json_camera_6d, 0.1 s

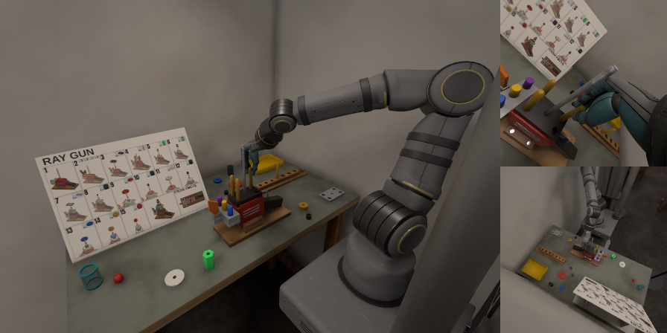R 0 12 701, -1 88 47, -60 -38 71, 7, tips 12 28 105, 21 47 106, 5 48 105. Base. Camera 507, -3 -89 -45
{"arm": {"position": [0.000, 0.012, 0.701], "rotation": [-0.803, 0.269, -0.532, -0.596, -0.382, 0.707], "gripper": 0.007, "thumb": [0.012, 0.028, 0.105], "index": [0.021, 0.047, 0.106], "middle": [0.005, 0.048, 0.105]}, "base": [0.000, 0.000, 0.000]}

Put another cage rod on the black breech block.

{"arm": {"position": [0.006, -0.027, 0.697], "rotation": [-0.813, 0.263, -0.519, -0.582, -0.387, 0.715], "gripper": 0.015, "thumb": [0.013, 0.022, 0.105], "index": [0.020, 0.054, 0.105], "middle": [0.005, 0.054, 0.105]}, "base": [0.000, 0.000, 0.000]}
